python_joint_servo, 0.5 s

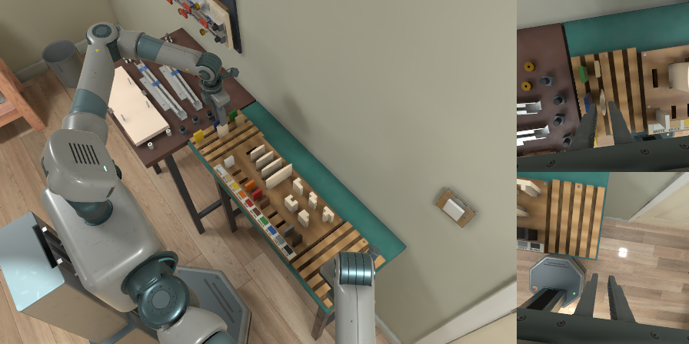R joints 94 82 -81 130 -81 99 -131, 407 -432 168, 0 0 -100, -1 -100 0, 21. L joints 101 59 -108 114 -88 80 -126, 542 337 77, 0 0 -100, -1 -100 0, 24. Torso joints 720. Base. Camera 144 -550 1200, 28 46 -84, 80 -60 -6
right.servo_j([1.641, 1.433, -1.413, 2.269, -1.419, 1.735, -2.285])
right.gripper.move(0.021)
left.servo_j([1.762, 1.022, -1.878, 1.988, -1.540, 1.393, -2.200])
left.gripper.move(0.024)
torso.move(0.720)
base.move(0.000, 0.000, 0.000)

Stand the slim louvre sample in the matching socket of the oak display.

left.servo_j([1.730, 1.018, -1.891, 1.984, -1.571, 1.362, -2.187])
